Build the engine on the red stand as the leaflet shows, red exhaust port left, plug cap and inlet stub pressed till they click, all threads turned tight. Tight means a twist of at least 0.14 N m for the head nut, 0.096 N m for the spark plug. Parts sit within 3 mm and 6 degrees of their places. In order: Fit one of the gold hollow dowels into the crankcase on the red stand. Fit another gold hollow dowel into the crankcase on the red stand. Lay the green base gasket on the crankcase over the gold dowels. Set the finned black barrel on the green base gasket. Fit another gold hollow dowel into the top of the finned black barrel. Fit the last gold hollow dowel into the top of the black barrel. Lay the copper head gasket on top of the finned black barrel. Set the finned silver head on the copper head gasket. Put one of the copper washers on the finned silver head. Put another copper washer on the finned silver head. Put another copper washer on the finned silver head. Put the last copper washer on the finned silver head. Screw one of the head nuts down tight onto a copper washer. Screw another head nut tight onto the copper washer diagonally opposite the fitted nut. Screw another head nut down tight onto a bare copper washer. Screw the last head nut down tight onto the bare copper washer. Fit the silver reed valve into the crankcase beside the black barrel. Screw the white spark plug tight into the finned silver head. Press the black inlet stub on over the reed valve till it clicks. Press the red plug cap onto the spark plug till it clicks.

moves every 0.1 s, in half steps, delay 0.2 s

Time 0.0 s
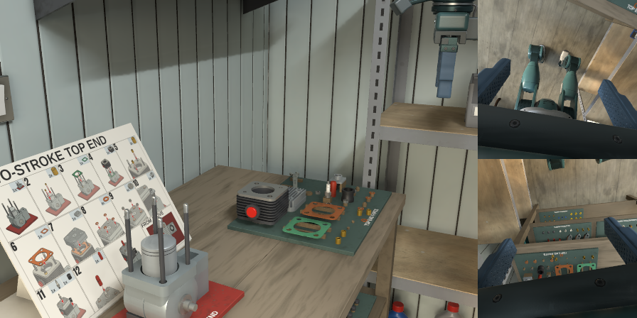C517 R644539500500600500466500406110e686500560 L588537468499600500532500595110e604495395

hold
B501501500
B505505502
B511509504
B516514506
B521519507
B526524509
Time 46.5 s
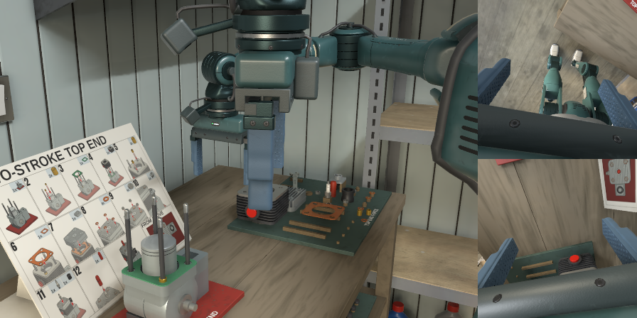C517 R493585494500600501412499548106e561523524 L508544368500600500515500599110e534486298

R552532613500498500500e572510526
R551532612e566508520
R550530610
R543534594501498499500
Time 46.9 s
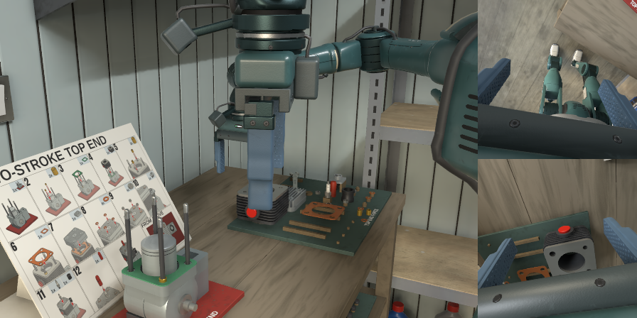C517 R505592518500600501412500547109e577525531 L508544368500600500515500599110e534485298

R532542572
R520546544
R508540520
R501528504
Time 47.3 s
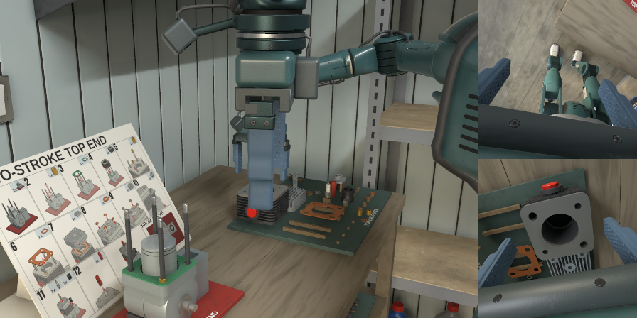C517 R514599538501600501411500546109e586527533 L508544368500600500515500599110e534485298

R499512499
hold
hold
R500500500
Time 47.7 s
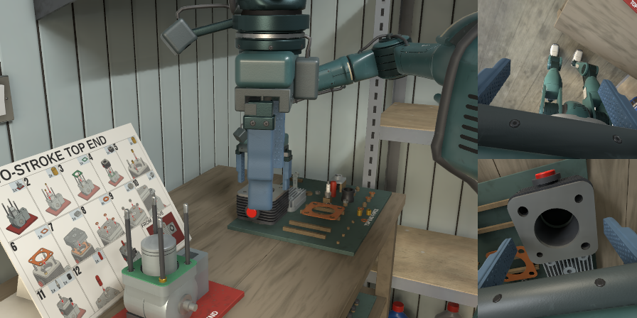C517 R515606540501600501411500546109e586528533 L508544368500600500515500599110e534485298

R500502500
R500510497499500501500
R500518497
R501528499
R500534500
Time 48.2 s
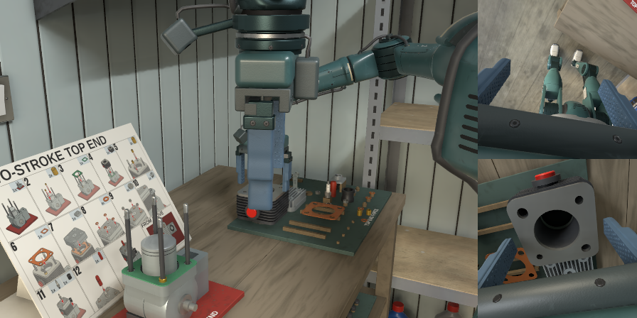C517 R515607540500600501411500546109e586528533 L508544368500600500515500599110e534485298

R500536500
R500534500
R500528500
R500520500
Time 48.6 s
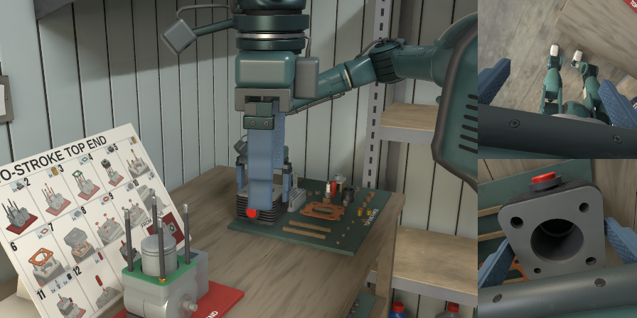C517 R515613540500600501411500546109e584530533 L508544368500600500515500599110e534485298

R500510500
hold
hold
R500500500500500500460
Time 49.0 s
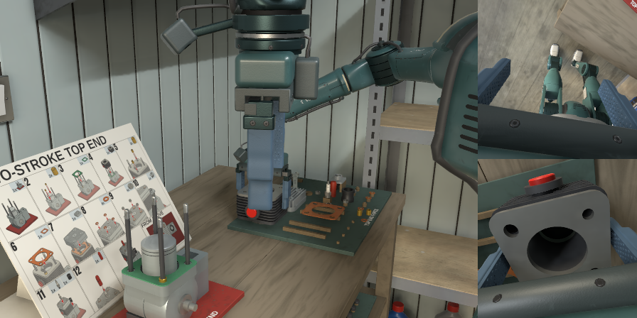C517 R515617540501600501411500546109e583532532 L508544368500600500515500599110e534485298

R500500500500500500460
R500500500500500500460
R500500500500500500490
R500500500500500500490
R500500500500500500490
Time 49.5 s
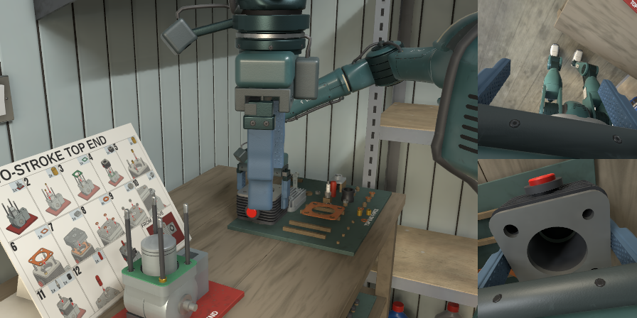C517 R515617540500600501411500546104e583532532 L508544368500600500515500599110e534485298

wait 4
R500482500
R499466496
R488450481
R477444461
R469432441
R464432427e477476497
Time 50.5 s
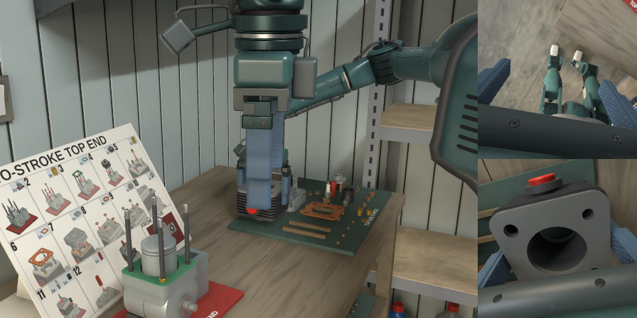C517 R515615540501600501411501546104e584531533 L508544369500600500515500599110e534485298

R460432420
R458436416500502500500
R457434414
R460436414
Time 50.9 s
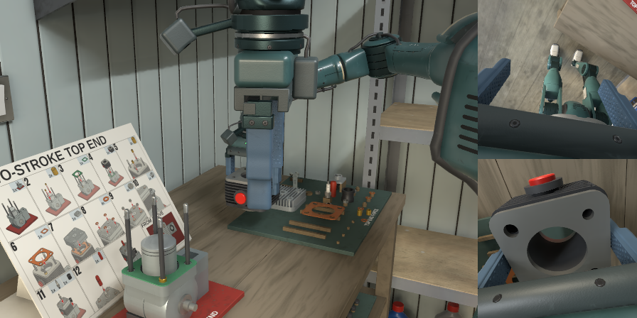C517 R507602525501600501411500546104e579527532 L508544369500600500515500599110e534485298

R460436414
R458436416499502501500
R458436416
R460436417501502501500
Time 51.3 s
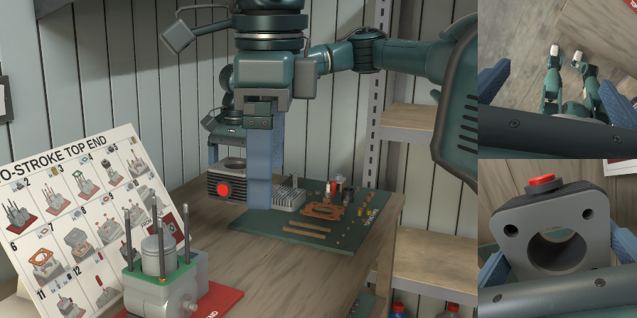C517 R499592509501600501412500547104e569524528 L508544369500600500515500599110e534485298

R460436417e442474462
R458436416e443472458
R460436414e443468452
R458436416500502500500e442470445
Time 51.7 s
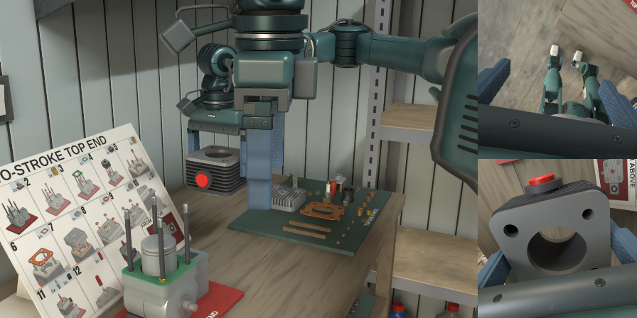C517 R489579490501600502413499549104e557520521 L508544369500600500515500599110e534485298

R460438414e442474439
R461444413e448474436
R463452409e447478429
R461462404499502501500e451484425
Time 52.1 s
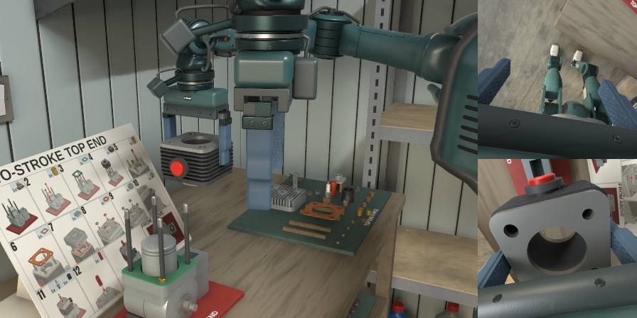C517 R481568474501600502413500549104e544514509 L508544369500600500515500599110e534485298

R466476400e454486420
R468488403e460492420
R475502419501500501500e469500430
R483516439e477510447
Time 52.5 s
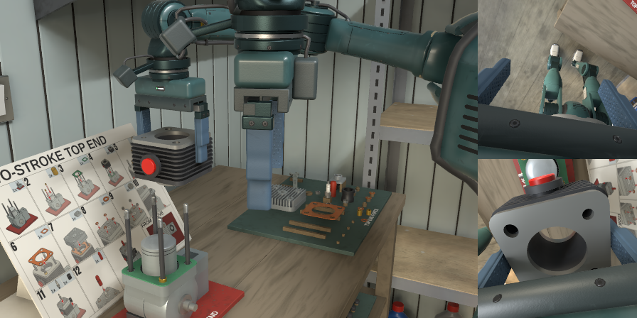C517 R472561451501600501414500550104e533511493 L508544369500600500515500599110e534485298

R492524469e488512473
R496522490e496512493
R501510501e500508503
Re501502504
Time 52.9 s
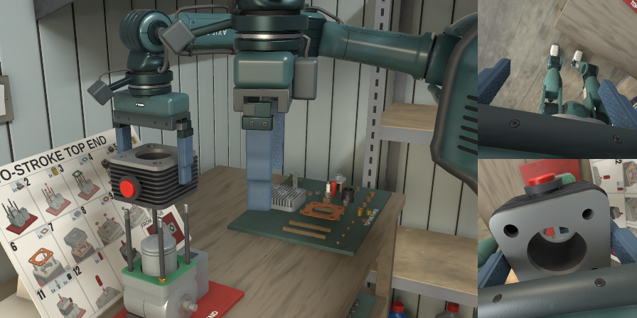C517 R468564438501600502414500550104e528513481 L508544368500600500515500599110e534485298

hold
hold
hold
hold
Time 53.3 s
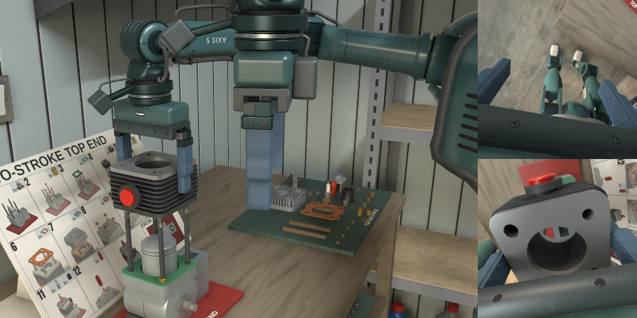C517 R467568438500600502414499550104e527515482 L508544369500600500515500599110e534485298

hold
R503488500
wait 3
R503492500499502501500
R503496500
R501498501
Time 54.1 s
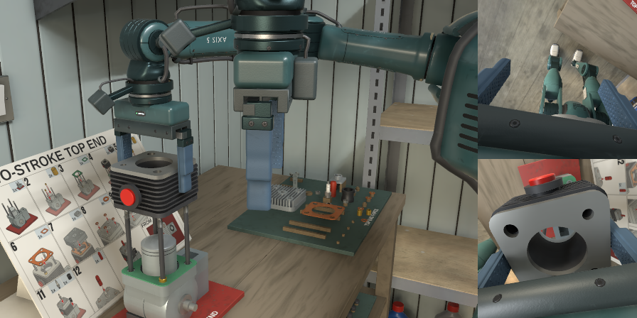C517 R468568438500600502414499550104e527515482 L508544369500600500515500599110e534485298

R501498499
R501496499
R501496499
R501496499
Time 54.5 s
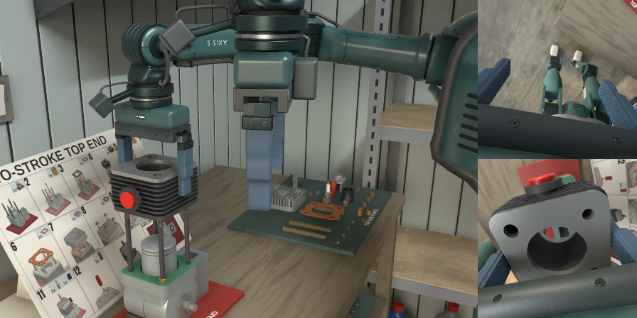C517 R468569438500600501414499551104e528515483 L508544369500600500515500599110e534485298

R501496499
R503498500
R503496500
hold
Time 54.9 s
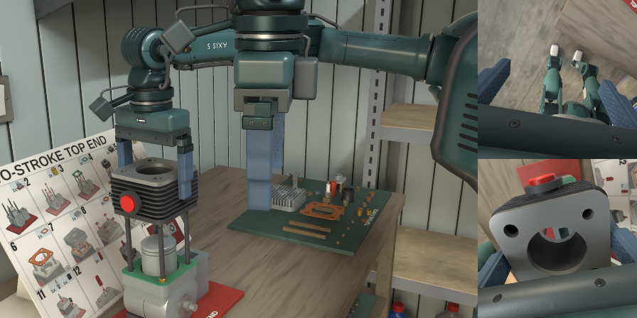C517 R467570438500600501414499551104e527516482 L508544369500600500515500599110e534485298

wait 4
R501488499
hold
hold
hold
R501512499
R501532499
R503538500
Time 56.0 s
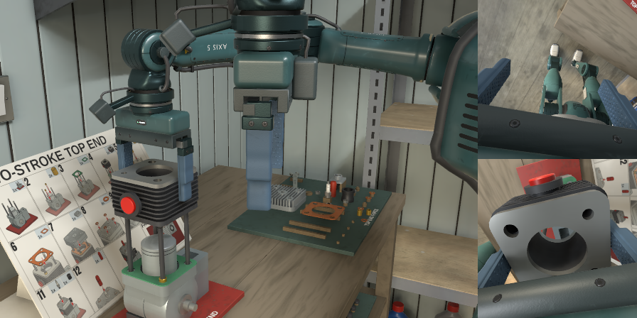C517 R468571438500600501414499551104e527516482 L508544369500600500515500599110e534485298

R503524500
R503512500
R501506499
R501504499
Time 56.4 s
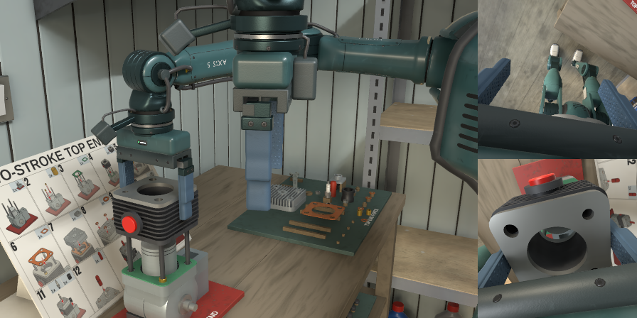C517 R467579438500600502414499551104e527520483 L508544369500600500515500599110e534485298

R501504499
R503508500
R503516500
R501528499e499514499
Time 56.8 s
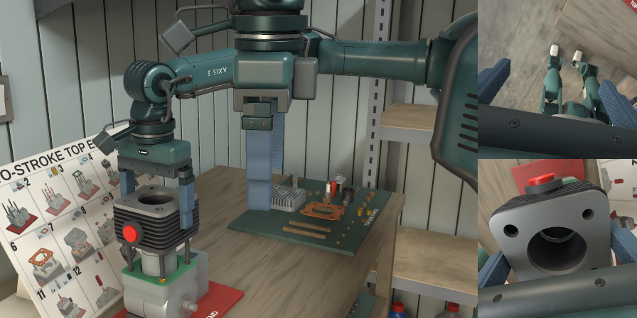C517 R468582438500600501414499551104e527522483 L508544369500600500515500599110e534485298

R501536499e497512497
R501530499
R503516500
R501504499
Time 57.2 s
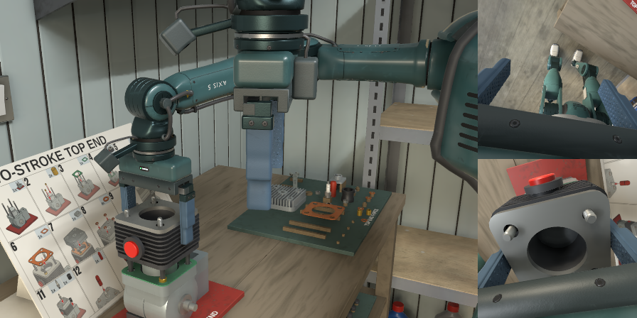C517 R467590438500600502414499551104e527525482 L508544369500600500515500599110e534485298

R501500499
R501504499
R501506499
R501510499
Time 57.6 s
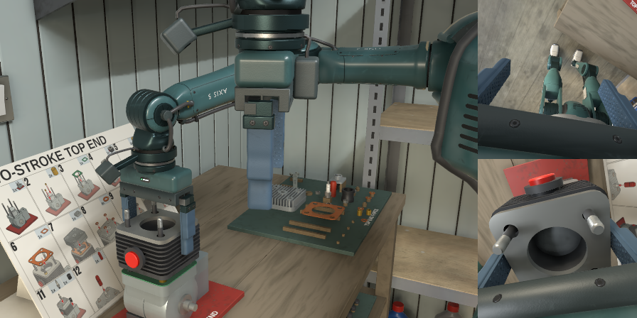C517 R468593438500600501414499551104e527527482 L508544369499600500515500599110e534485298

R501512499
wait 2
R501498499
R501486499
R501484499
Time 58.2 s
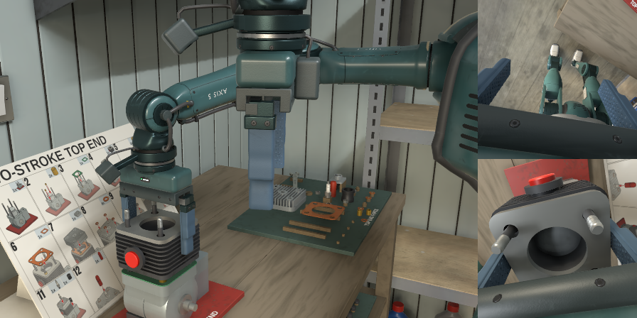C517 R467593438500600500414500551104e527527482 L508544369499600500515500599110e534485298

hold
hold
hold
hold
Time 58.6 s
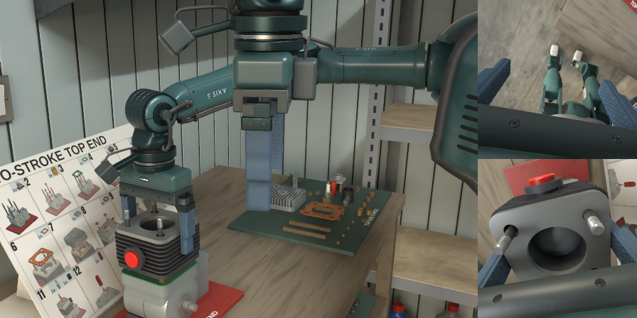C517 R468593438500600502414499551104e527527482 L508544368500600500515500599110e534485298

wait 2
R501488501
R501490501
R501492501
R503494500
R503496500
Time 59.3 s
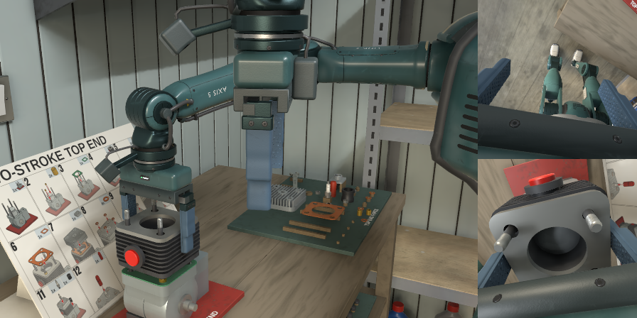C517 R467593438500600502414499551104e527526482 L508544369500600500515500599110e534485298

R503496500
R501496501
R501494501
hold
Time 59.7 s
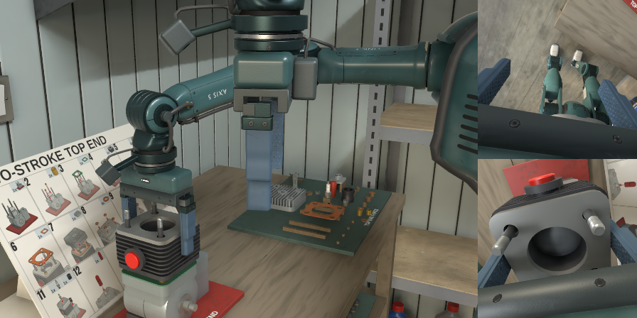C517 R468594438500600502414499551104e527527482 L508544368500600500515500599110e534485298

hold
R503496500
R503498500
R503500500
R501500501
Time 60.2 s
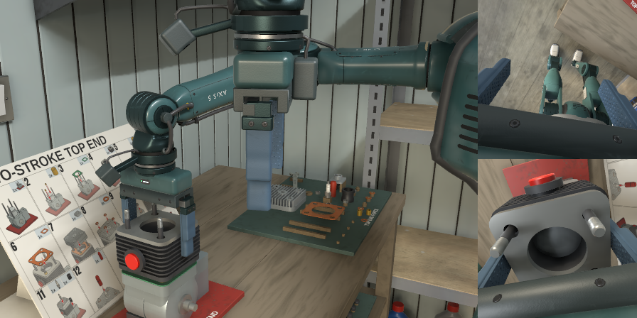C517 R467594438500600501414499551104e527527482 L508544368500600500515500599110e534485298

hold
hold
hold
R503500500500500500510
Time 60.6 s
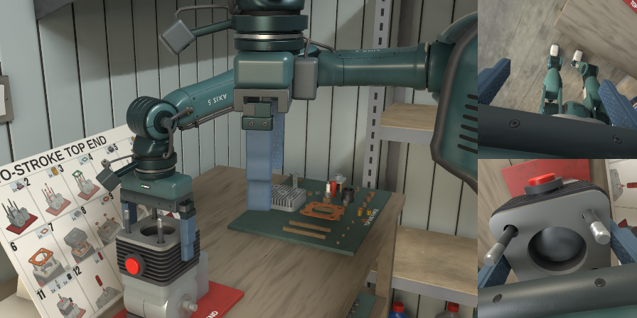C517 R467596438500600501414499551104e527528482 L508544368500600500515500599110e534485298

hold
hold
hold
hold
hold
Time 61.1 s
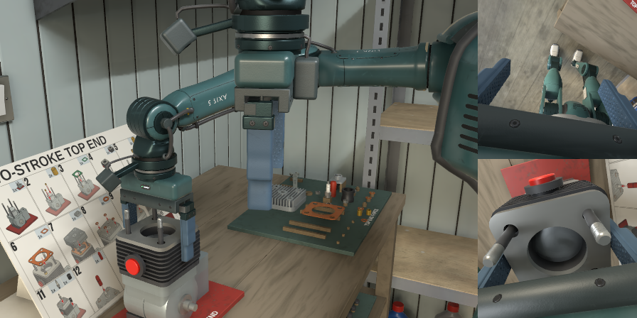C517 R467596438500600501414499551107e527528482 L508544368500600500515500599110e534485298

hold
hold
hold
hold
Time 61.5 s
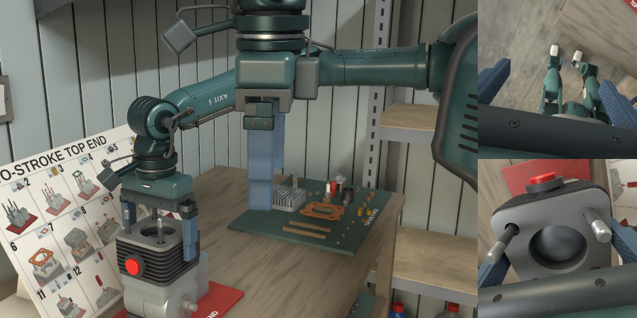C517 R468596438500600501414499551110e527528482 L508544368500600500515500599110e534485298

hold
R499502501
R497502500
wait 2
R500500500
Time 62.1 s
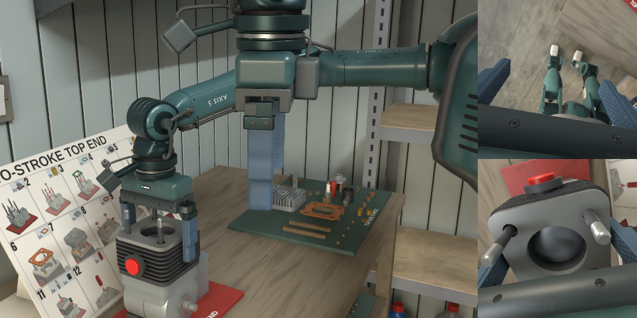C517 R467597438500600501414499551110e527529482 L508544368500600500515500599110e534485298

hold
R500490500
R500470500
R500450500
R500438500
R499432501
